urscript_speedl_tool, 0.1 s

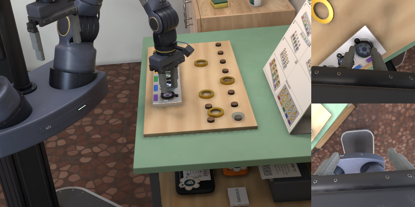R -282 450 1134, 0 100 0, -62 0 -78, 110. L -23 719 1389, 0 100 2, -71 1 -70, 36. Camera 1583, -5 49 87, 100 9 0

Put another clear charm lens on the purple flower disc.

speedl(in_tool([0.000, 0.000, 0.000, 0.00, 0.00, 0.00]), a=5) # right
rq_move(0) # right
speedl(in_tool([-0.021, 0.003, 0.017, 0.03, 0.03, 0.04]), a=5) # left
rq_move(177) # left
